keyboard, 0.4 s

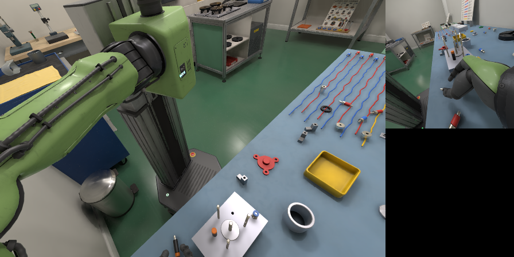R -104 461 50, -19 67 72, 97 0 26, 14, tips 14 26 125, 15 67 125, 6 43 74, -10 40 66. Base. Camera 1351, -9 72 69, 99 13 0

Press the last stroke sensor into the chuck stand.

> f6 w1
